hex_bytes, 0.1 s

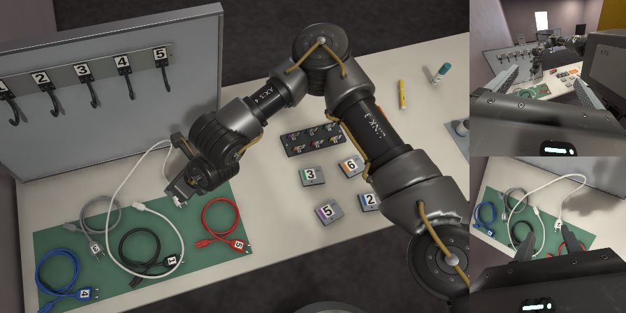R -93 842 344, -42 88 20, 57 9 81, 52. L 83 460 -301, 4 7 100, 95 31 -6, 110. Camera 1042, 5 89 44, 100 -5 0

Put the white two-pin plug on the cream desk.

7BF83E8FE7717E189786F800800800800800800000
